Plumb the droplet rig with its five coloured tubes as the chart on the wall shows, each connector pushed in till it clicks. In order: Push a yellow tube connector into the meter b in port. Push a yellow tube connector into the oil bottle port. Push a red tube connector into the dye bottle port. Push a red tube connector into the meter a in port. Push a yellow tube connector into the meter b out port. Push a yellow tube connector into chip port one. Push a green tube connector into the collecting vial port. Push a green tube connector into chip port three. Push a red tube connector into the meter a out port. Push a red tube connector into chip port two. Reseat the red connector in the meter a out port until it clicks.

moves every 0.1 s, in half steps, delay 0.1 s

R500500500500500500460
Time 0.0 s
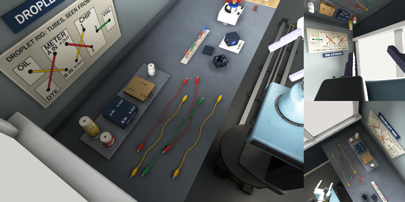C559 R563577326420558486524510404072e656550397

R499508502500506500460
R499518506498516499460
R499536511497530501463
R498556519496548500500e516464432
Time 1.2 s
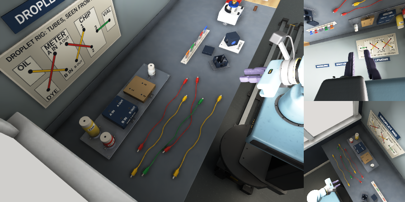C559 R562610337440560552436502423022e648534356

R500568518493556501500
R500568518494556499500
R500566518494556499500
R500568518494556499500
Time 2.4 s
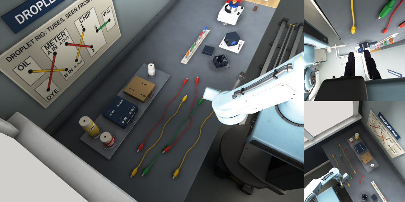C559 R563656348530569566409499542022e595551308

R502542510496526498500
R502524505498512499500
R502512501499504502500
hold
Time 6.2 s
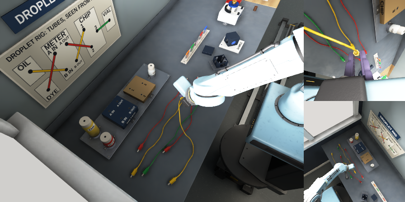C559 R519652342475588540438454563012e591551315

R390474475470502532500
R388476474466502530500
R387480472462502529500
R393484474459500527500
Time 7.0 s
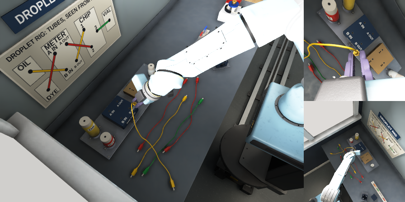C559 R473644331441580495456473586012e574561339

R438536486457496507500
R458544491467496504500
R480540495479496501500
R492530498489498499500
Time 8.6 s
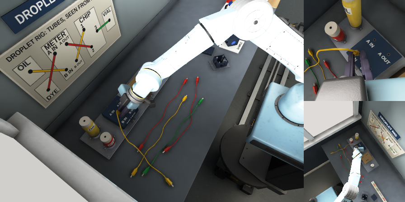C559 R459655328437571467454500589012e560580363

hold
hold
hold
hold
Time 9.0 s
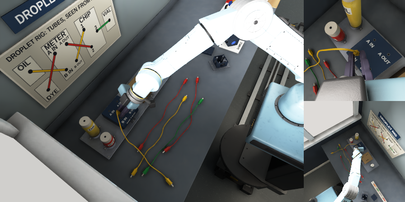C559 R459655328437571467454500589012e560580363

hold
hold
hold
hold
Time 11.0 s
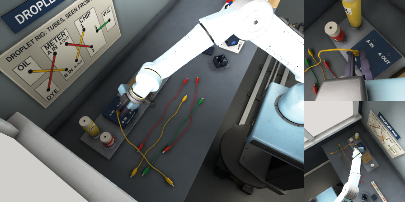C559 R459655328437571467454500589012e560580363

hold
hold
hold
hold
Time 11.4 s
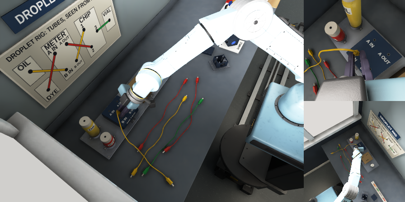C559 R459655328437571467454500589012e560580363

hold
hold
hold
hold
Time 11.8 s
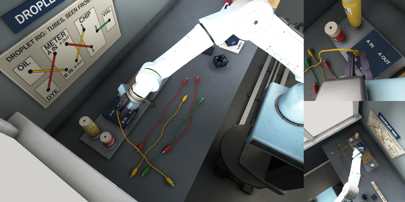C559 R459655328437571467454500589012e560580363

hold
hold
hold
hold
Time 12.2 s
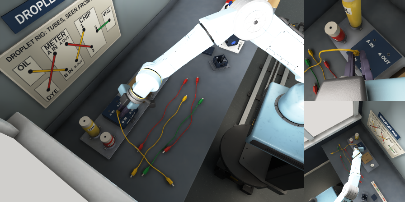C559 R459655328437571467454500589012e560580363

hold
hold
hold
hold
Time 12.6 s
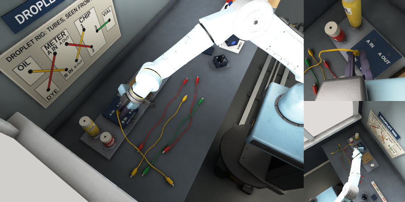C559 R459655328437571467454500589012e560580363

hold
hold
hold
hold
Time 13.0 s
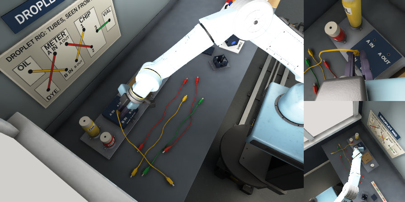C559 R459655328437571467454500589012e560580363

hold
hold
hold
hold
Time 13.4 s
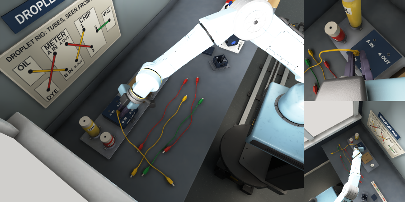C559 R459655328437571467454500589012e560580363

hold
hold
hold
hold
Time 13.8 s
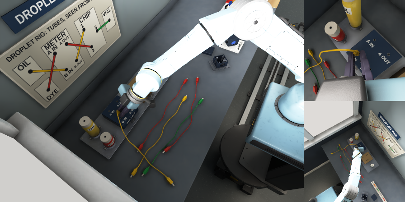C559 R459655328437571467454500589012e560580363

hold
hold
R501506498
R501510498
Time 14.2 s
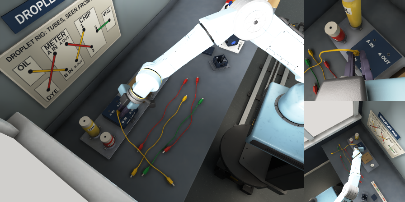C559 R459655328437571467454500589012e560580363

R499516497
R499520497
R501522498
R500518500
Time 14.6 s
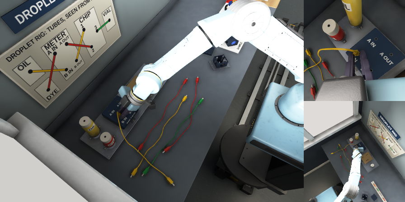C559 R459658327437571467454500589012e559582363

R500514500
R500516500
R500516500
hold
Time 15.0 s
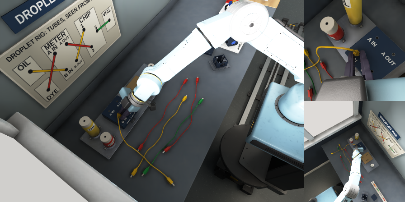C559 R459660327437570467454500589012e559583363

hold
R500524500503500495500
R498536499
R498542499502500492500
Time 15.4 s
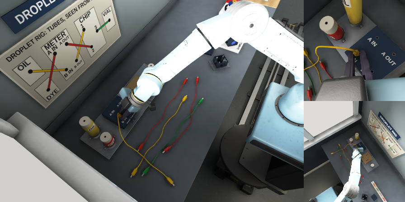C559 R459660327437570468454499589012e559583363

R498548499502500490500
R498542499
R498540499
R498528499499500493500
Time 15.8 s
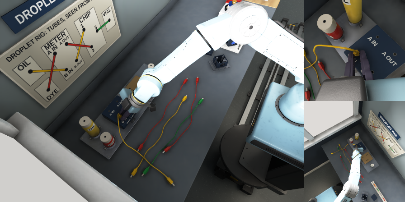C559 R459661327437570468454498589012e558583362

R500514500498500495500
R500504500499500497500
R500498500
R500496500
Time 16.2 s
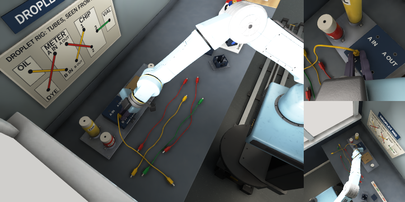C559 R459661327437570467454499589012e559583363

hold
hold
R501496498499500502510
hold
R501498498
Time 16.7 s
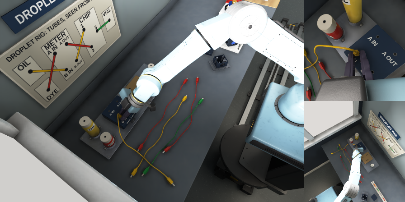C559 R459661327437571467454500589014e559583363

R503502499
R508496502
R515484505499500497500
R527468504493502490500
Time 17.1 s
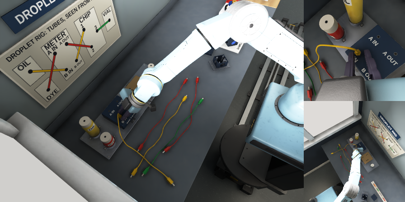C559 R459660327437570467454500589022e559582363

R539460501487504481500
R547464493482508467500
R549472481478514457500
R547484465480516453500
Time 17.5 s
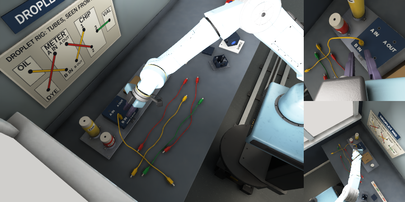C559 R467653327446576463458514590022e564575364

R548492454482520449500
R545502446484522449500
R543506441489526448500
R540512437494528451500
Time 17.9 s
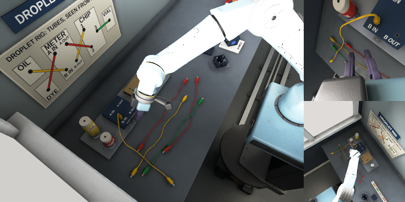C559 R477651318470585458481538591022e565571355

R538514432495530454500
R537518429493530453500
R537520425492534450500
R536520424494534451500
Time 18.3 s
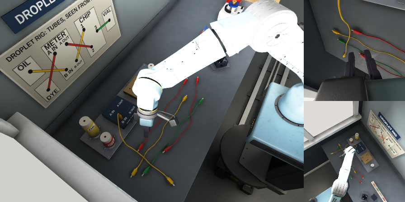C559 R486654303492590457517543589022e562573342

R534518423494532451500
R532518427497530450500
R529520432498528448500
R527520438500524449500
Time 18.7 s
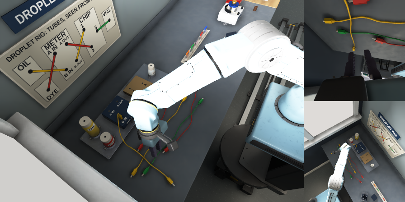C559 R493658287514587454553533578022e558580331

R524522443504522449500
R521524450506516459500
R519526460506510468500
R511522476505506480500
